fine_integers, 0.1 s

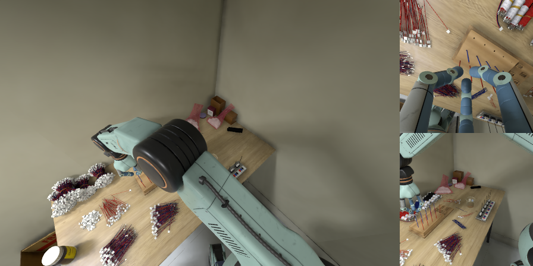R 372 501 160, 0 -1 -100, 62 -78 1, 13, tips 0 -14 147, 12 7 147, -13 7 147. Base. Camera 49 206 796, 65 -3 -76, -5 -100 0
37224,50071,16040,29592,10302,-6,1292,0,-1448,14651,1213,742,14670,-1269,737,14670,0,0,0

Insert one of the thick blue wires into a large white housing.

37633,50241,15340,29515,10276,-57,1339,0,-1452,14650,1235,766,14683,-1332,833,14681,9,-6,1
